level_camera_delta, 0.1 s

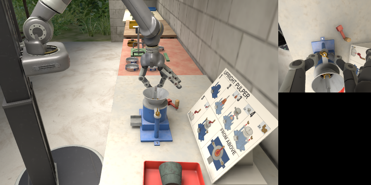R 72 462 907, 6 100 -1, 99 -6 -12, 18, tips 0 -21 176, 30 124 157, 0 20 179, -30 124 157. Camera 623, 0 48 88, 100 0 0

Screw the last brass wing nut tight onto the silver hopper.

R501498502500482499482t500502499i500500500m500490495r500501499
